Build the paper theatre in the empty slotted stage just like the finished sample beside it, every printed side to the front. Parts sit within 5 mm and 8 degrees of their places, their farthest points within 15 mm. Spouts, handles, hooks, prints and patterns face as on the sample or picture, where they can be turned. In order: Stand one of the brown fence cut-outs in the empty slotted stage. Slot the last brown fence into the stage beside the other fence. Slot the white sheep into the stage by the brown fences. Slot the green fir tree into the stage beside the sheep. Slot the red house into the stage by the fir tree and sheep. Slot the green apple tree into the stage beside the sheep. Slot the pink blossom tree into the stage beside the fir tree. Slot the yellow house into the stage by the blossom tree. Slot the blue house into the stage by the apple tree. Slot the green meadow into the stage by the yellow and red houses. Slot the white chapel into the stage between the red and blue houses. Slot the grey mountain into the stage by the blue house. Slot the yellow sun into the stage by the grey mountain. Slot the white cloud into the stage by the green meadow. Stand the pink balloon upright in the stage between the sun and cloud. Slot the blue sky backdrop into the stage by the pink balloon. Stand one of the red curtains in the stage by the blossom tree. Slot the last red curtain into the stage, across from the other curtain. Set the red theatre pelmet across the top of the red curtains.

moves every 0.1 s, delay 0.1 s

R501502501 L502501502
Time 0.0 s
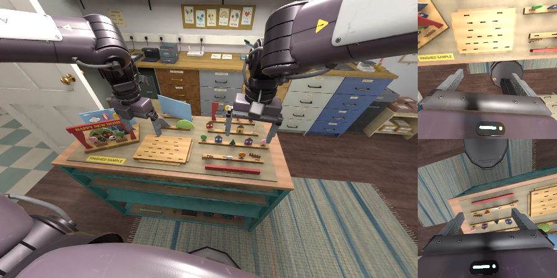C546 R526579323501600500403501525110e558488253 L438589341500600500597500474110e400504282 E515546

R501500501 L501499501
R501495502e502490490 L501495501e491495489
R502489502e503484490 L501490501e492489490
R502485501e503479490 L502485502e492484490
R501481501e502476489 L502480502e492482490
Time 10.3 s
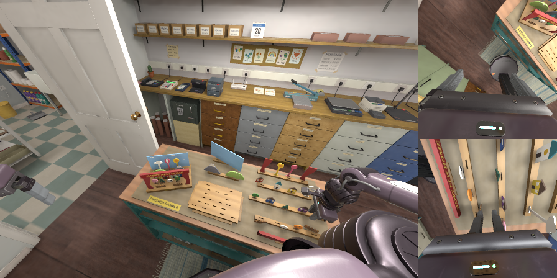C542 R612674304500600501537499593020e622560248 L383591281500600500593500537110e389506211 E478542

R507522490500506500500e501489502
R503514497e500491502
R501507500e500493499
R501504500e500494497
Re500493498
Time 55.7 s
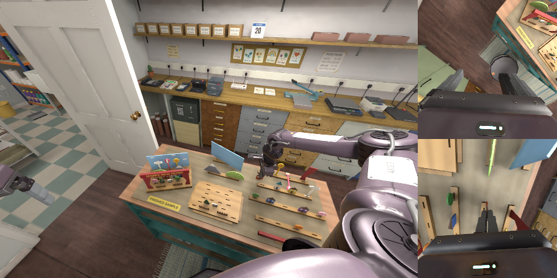C542 R566672358500600505509495599003e602565306 L384591281500600500593500537110e389506210 E478542

R452502484498505500500
R446503481498505500500
R443502479498505501500e480502517
R442502478499505501500e475503519
R443502478499505501500e470506520
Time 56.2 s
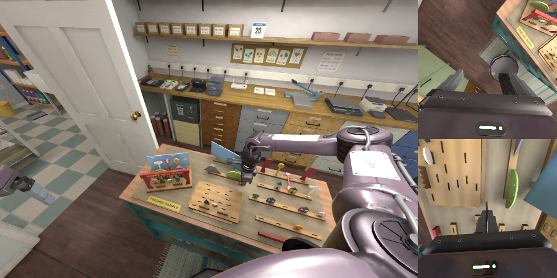C542 R536672347500600503518497598003e592567314 L384591281500600500593500537110e389506209 E478542

R443503478498505501500
R443502480498505501500
R448502481498505500500
R456502484499504500500
R468503489499503501500
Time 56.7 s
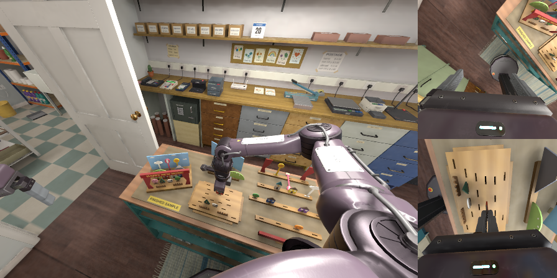C542 R506672335500600500527500596003e573573323 L384591281500600500593500537110e390506209 E478542

R481505494499502501500
R491507498
R498507500500501500500
R500505501
hold
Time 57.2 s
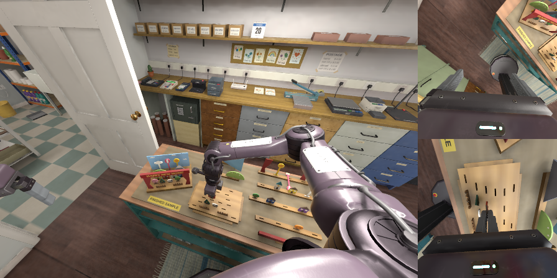C542 R501674333500600500530501596003e568575324 L384591281500600500593500537110e390506209 E478542

hold
hold
R502505501
R503508501
R502509502
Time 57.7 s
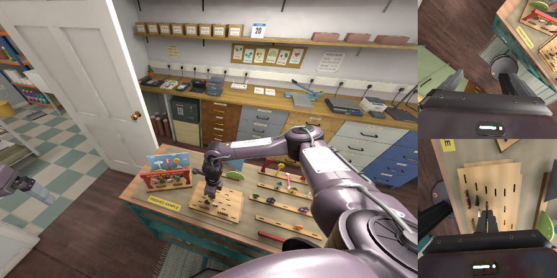C542 R501675333500600499530501596003e569575324 L384591281500600500593500537110e390506209 E478542

R500508502501500500500
R500508501
R500507501
R500507501
R501508501
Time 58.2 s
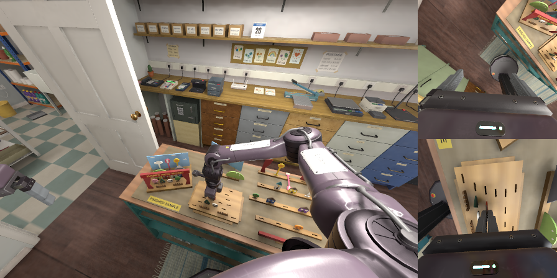C542 R501678333500600500530500596003e568577324 L384591281500600500593500537110e390506209 E478542

R501510502
R500511502
R500509502
hold
hold
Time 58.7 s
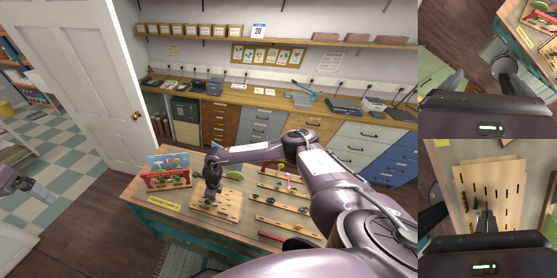C542 R501681333500600500530500596003e567578324 L384591281500600500593500537110e390506210 E478542

R501505502500500500510
hold
hold
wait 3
R500498501
R500494501
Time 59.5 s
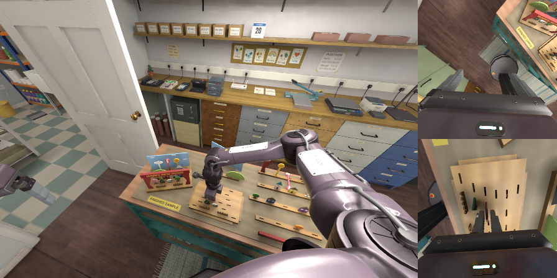C542 R501682333500600500530500596013e567578323 L384591281500600500593500537110e390506209 E478542

R502487501
R504480501
R511481503499500500507
R521490503
R534498503
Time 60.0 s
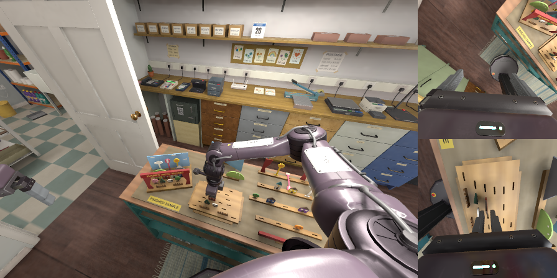C542 R505673333500600500530500596013e574574323 L384591281500600500593500537110e390506209 E478542

R546501504
R554502505e539487483
R558502505
R558502505
R558503505
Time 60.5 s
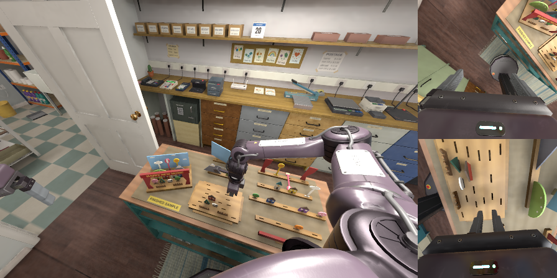C542 R532672335500600500530500596020e596568311 L384591281500600500593500537110e389506209 E478542

R553503504
R546503504500500500500
R535505504
R523510503
R512512503
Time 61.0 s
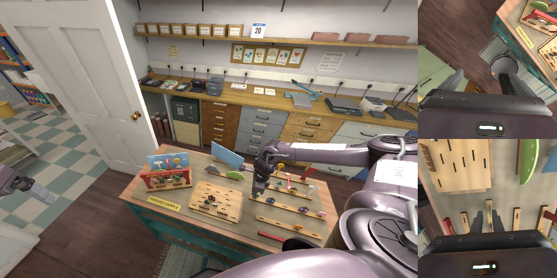C542 R557673337500600500529500596020e607565300 L384591281500600500593500537110e389506210 E478542

R505510502
R501507502
hold
hold
hold
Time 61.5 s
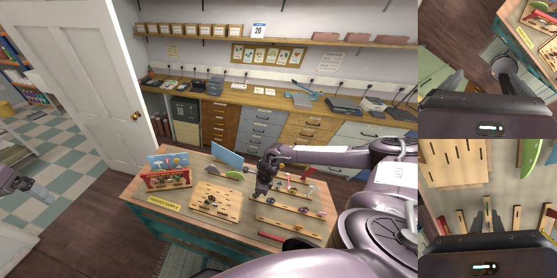C542 R559676337500600500529500596020e607565300 L384591281500600500593500537110e389506210 E478542

hold
R501505501
R502509501
R502513501
R501515501
R500514501
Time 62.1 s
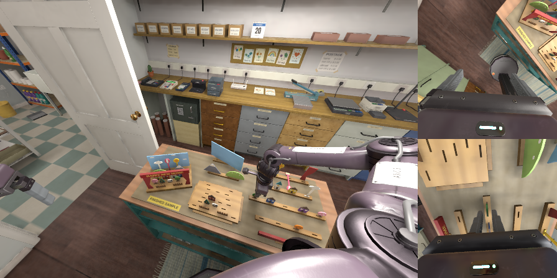C542 R559680336500600500530500596020e606567301 L384591281500600500593500537110e389506210 E478542

R500512502
R500508502
R501505501
R501503501
hold
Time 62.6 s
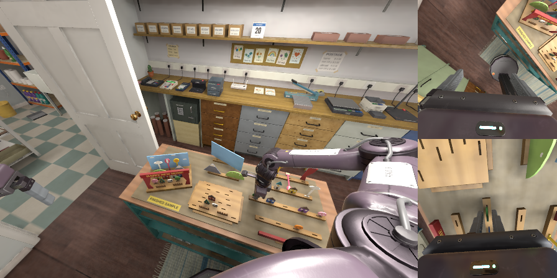C542 R559684336500600500529500596020e605568302 L384591281500600500593500537110e389506210 E478542

R500502502500500500480
hold
hold
hold
hold
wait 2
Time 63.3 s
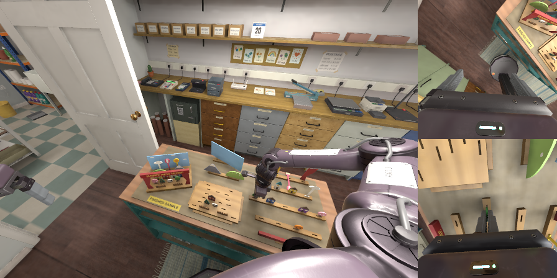C542 R559684336500600500529500596002e605568302 L384591281500600500593500537110e389506210 E478542

hold
R501497501
R501491501
R499483501
R496479500
R487485497
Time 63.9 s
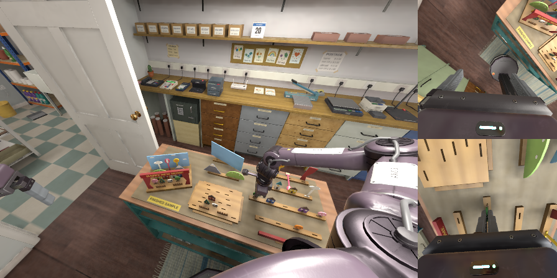C542 R559677336500600501529499596002e607566300 L384591281500600500593500537110e389506210 E478542

R477494493e494497508
R464500489
R453501487
R447502484
R446502483
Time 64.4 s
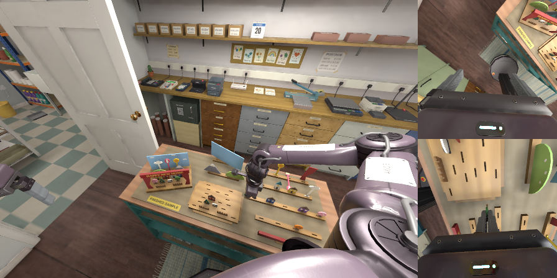C542 R540674330500600500530499596002e598568309 L384591281500600500593500537110e389506210 E478542

R450502483
R458502486
R470503491
R482506495e480503511
R492507499
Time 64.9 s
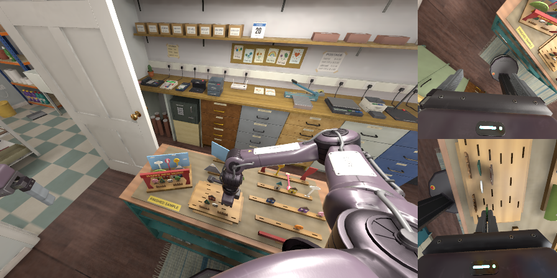C542 R517674322500600500530500596002e584573319 L384591281500600500593500537110e390506210 E478542

R498507501
hold
R501503501
hold
hold
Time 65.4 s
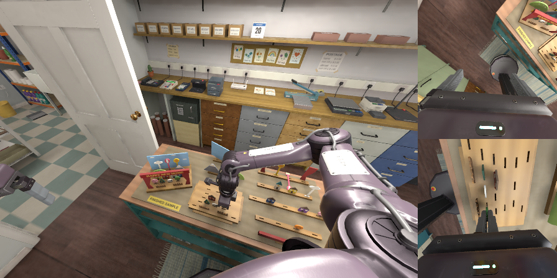C542 R516676321500600500530500596002e582574319 L384591281500600500593500537110e390506210 E478542

R501505501
R501508501
R501509501499500501500
R501508502
R501507502
R500507501
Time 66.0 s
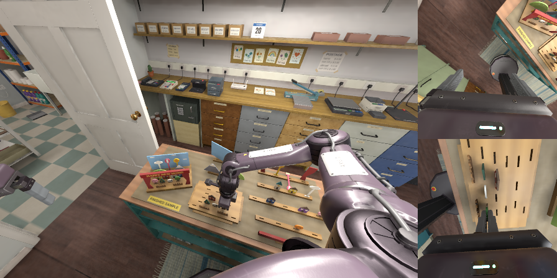C542 R516679321499600500530501596002e582575319 L384591281500600500593500537110e390506210 E478542

R500508501
R500508502
R500510502
R501511502
R501508502
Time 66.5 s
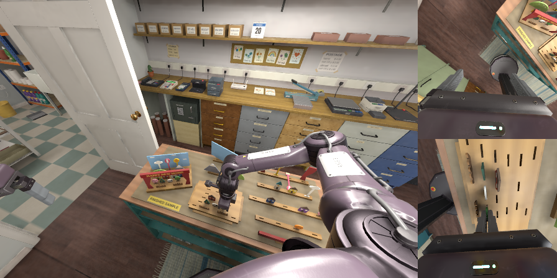C542 R516682322499600499530501596003e581577319 L384591281500600500593500537110e390506210 E478542

R501507502
hold
hold
R501507502500500500511
hold
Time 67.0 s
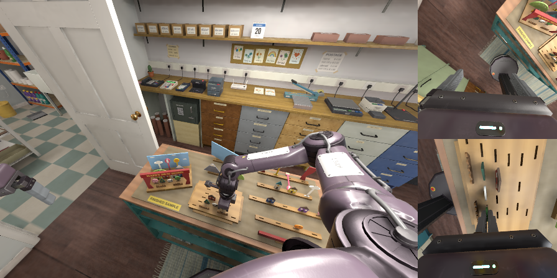C542 R516682322500600499530501596002e581577320 L384591281500600500593500537110e390506210 E478542

hold
hold
hold
hold
R500498500
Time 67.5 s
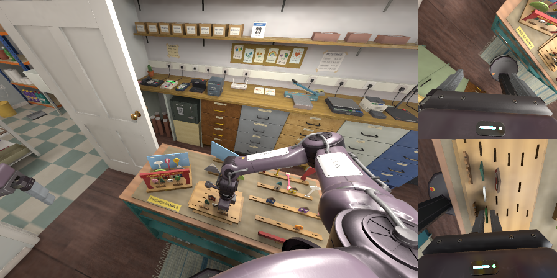C542 R516684321500600499529501596013e581577319 L384591281500600500593500537110e390506209 E478542

R500493501
R502487502
R505481501
R512482501500500500507
R523490500
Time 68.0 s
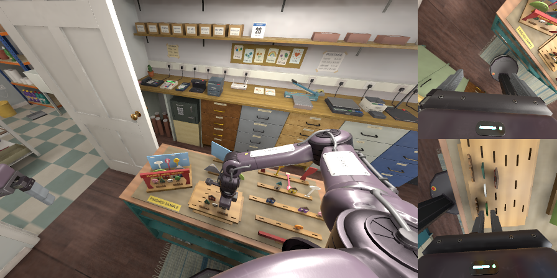C542 R518675321500600500529500596013e586573317 L384591281500600500593500537110e390506209 E478542

R537498499
R549502498
R557503497
R561503497
R562502497
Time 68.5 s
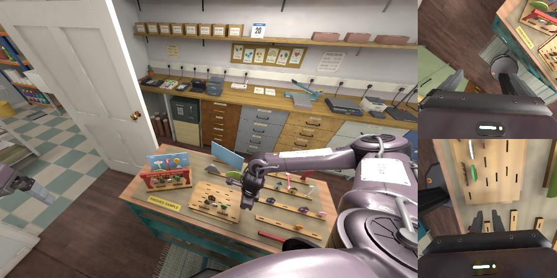C542 R545674320500600500529500596020e606566301 L384591281500600500593500537110e389506210 E478542

R561502497
R561502497
R562502497
R562502498
R562503498e514486461
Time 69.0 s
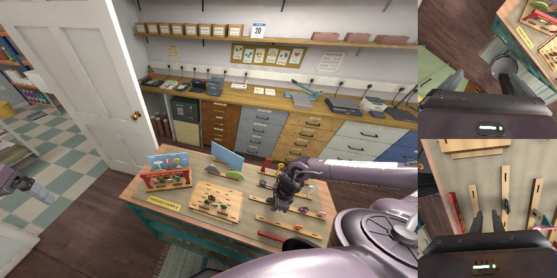C542 R579674317499600500529500596020e619557279 L384591281500600500593500537110e389506210 E478542

R562503497e510488463
R562502497e507488468
R563502497e505489472
R561502498
R557502498
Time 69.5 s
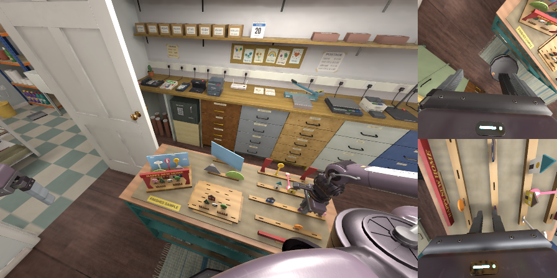C542 R614674315499600500529500596020e622553266 L383591281500600500593500537110e389506210 E478542

R551502499
R540503499
R526504500
R514506501
R506507501
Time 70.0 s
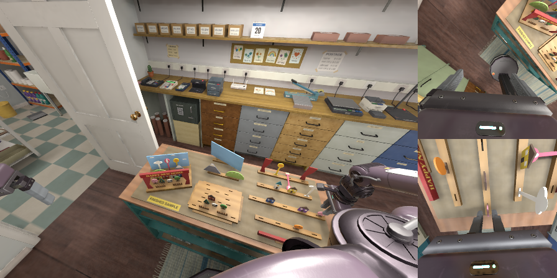C542 R632675314499600500529500596020e622552267 L383591281500600500593500537110e389506210 E478542

R502507501
hold
hold
hold
R501505501
R501509500
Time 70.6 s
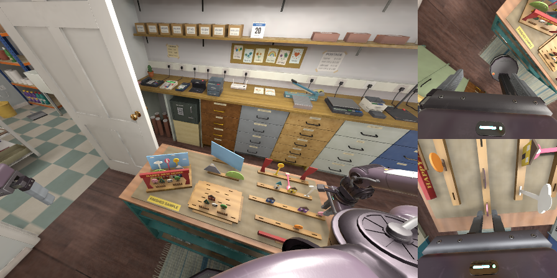C542 R632677314500600500529500596020e621553268 L383591281500600500593500537110e389506210 E478542

R501513501501500500500
R502516501
R501515502
R501512501
R501509501
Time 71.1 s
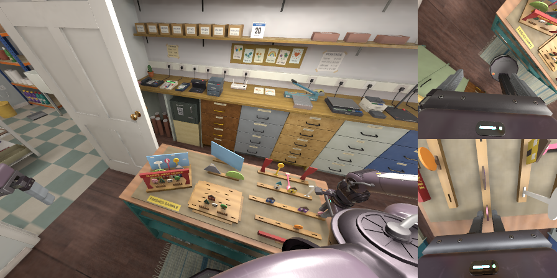C542 R633683314500600501529499596020e621555272 L383591281500600500593500537110e389506210 E478542

hold
hold
R501503501500499500480
hold
hold
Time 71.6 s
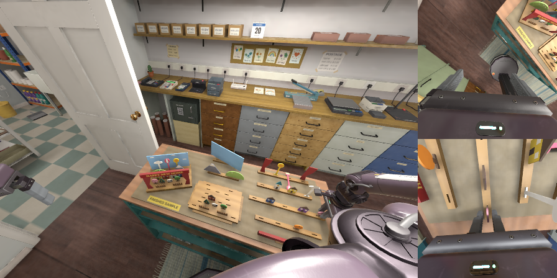C542 R633684314500600501528499596020e621555273 L383591281500600500593500537110e389506210 E478542

hold
hold
hold
hold
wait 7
R501498500
